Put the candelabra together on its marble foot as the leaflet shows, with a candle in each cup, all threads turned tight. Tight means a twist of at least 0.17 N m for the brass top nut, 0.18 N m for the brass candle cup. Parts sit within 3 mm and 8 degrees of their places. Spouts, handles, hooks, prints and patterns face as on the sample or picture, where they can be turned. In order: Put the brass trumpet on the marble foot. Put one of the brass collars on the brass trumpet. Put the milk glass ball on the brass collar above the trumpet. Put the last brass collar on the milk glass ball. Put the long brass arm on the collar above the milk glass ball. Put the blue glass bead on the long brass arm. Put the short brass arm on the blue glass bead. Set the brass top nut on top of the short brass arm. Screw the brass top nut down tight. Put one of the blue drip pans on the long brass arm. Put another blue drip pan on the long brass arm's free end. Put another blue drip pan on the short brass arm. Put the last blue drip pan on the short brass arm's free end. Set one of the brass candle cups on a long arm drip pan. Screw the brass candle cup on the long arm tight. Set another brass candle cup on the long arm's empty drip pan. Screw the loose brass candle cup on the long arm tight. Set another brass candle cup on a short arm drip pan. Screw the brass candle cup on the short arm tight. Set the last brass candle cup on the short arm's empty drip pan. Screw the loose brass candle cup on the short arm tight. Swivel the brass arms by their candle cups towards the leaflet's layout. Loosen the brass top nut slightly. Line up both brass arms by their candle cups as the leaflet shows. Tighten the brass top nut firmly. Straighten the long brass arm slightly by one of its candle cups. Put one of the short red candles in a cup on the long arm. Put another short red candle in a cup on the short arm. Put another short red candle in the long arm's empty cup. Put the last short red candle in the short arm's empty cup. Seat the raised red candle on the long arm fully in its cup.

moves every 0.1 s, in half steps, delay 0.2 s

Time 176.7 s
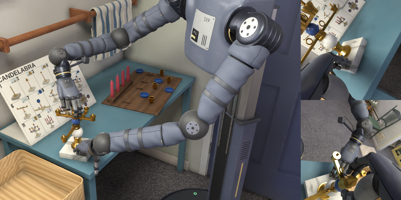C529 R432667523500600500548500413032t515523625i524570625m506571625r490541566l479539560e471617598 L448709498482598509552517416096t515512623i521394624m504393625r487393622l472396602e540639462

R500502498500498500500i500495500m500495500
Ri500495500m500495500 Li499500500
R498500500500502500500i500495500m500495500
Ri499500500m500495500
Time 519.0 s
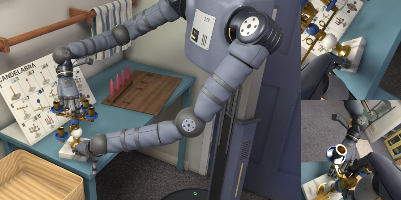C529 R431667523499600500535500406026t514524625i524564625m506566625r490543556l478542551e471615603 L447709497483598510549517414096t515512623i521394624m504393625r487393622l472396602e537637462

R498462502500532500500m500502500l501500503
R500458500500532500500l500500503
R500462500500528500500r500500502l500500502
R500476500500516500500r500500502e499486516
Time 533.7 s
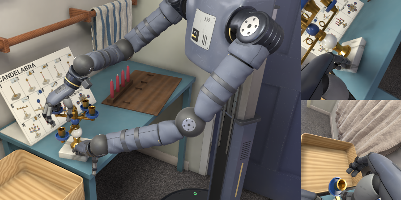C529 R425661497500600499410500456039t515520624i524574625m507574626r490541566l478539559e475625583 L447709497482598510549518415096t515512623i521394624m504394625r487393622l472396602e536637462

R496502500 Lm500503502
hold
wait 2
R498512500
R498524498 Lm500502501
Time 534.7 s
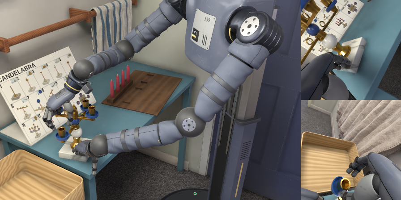C529 R424666496500600500411500455039t515520624i524574625m507574626r490541566l478539559e475626583 L447709497482598511549518415096t515512623i521394624m504393625r487393622l472396602e536637462

R498520500
R500518500
hold
R498504500
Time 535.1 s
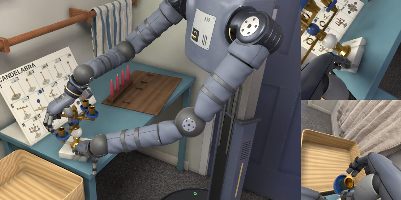C529 R424670496500600500411500455039t515520624i524574625m507574626r490541566l478539559e476627583 L447709497482598511549518415096t515512623i521394624m504393625r487393622l472396602e536637462

hold
Lm500502501
Rt500504500i500496500m500495499
Rt500505500m500494499
R498500500500498500500t500505500i500496500m500494500
Rt500505500i500496500m500495500
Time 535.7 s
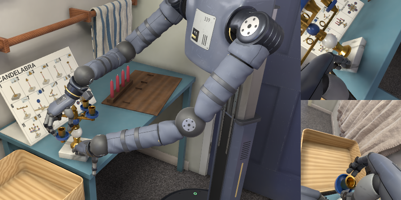C529 R424671496500600500411500455039t515520624i524574625m507574626r490541566l478539559e477627583 L447709497482598511549518415096t515512623i521394624m504393625r487393622l472396602e536637462

R498502502500502500500t500504500i500496500m500495500
Rt500504500i500496500m500495500
R498502500500502498500t500499500i500496500m500495500
Ri500496500m500501500 Lm500503500
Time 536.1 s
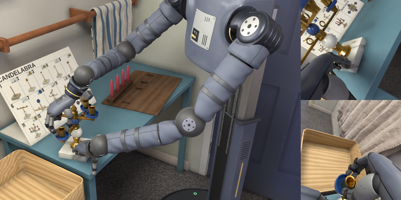C529 R424671497500600500411500455025t515526625i524567625m507565625r490541566l478539559e477627583 L447709497482598510549518415096t515512623i521394624m504393625r487393622l472396602e536637462

R498502500500500500500i500496500m500501499
R498502500500498500500i500495500
R500502500500496500500t501510498i499497499m500494499r500500499
R502502500t501518495i499494497m499491497r500500497l501500497 Li501501501m500503502
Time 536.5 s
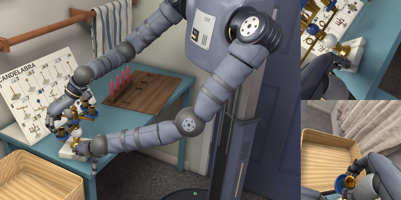C529 R424671496500600500410500456024t515525625i524563625m507565625r490541566l478539559e477627583 L447709497482598510549518415096t515512623i521394624m504393624r487393622l472396602e536637462

R502502500500498500500t502522494i498492497m499490497
R502500498500496500500t501516496i499492498m499492497r500500497 Li501500500
R502500498i499492498r500500497l501500498
Rt502514496l501500498
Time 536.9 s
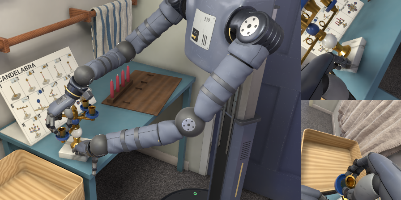C529 R425671496500600500411500454020t515528624i524563625m506563625r490540563l479539557e477627583 L447709497482598510549518415096t515512623i521395624m504394625r487393622l472396602e536637462

Rt502517495i499490497m500490496r500500497l500500498
Rt502519494i498489496l500500498 Lm499502502
Rt503521493i498488496m500488495r500500497l500500498
Ri498489496l500501498
R502500498500498500500r500501498
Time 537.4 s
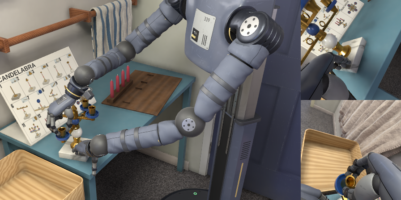C529 R425671496500600500412500453020t514528624i524563625m506563625r490540559l479539554e477627583 L447709497482598511549518415096t515512623i521395624m504394625r487393622l472396602e536637462

R502500498500496498500l500501499
R504500498500496498500
R504500498500496500500r499501499l500501499 Lm499502501
R506500498500496500500
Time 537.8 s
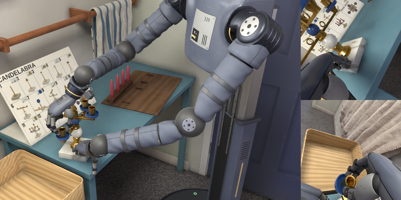C529 R425671496500600500413500451019t515529624i524563625m506563625r491541557l479541552e477627584 L447709497482598511549518415096t515512623i522395624m504394626r487393622l472396602e537637462

hold
R504500498i498488496r500502499 Lm499501500
hold
hold
